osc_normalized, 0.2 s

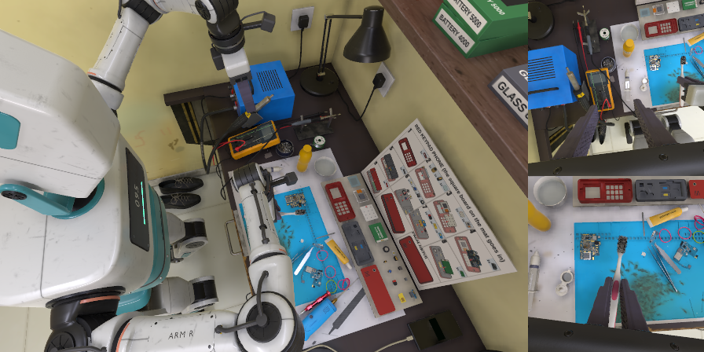R 451 -19 109, 28 -5 -96, -17 -99 0, 14. L 429 228 351, 18 0 -98, -1 -100 0, 63. Base. Camera 333 -268 898, 13 43 -89, 97 -26 2

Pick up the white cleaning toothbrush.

[-0.022, -0.009, 0.229, 0.072, 0.248, -0.257, 0.87, 0.001, 0.001, -0.002, 0.000, 0.000, 0.000, 0.30, 0.000, 0.000, 0.000]
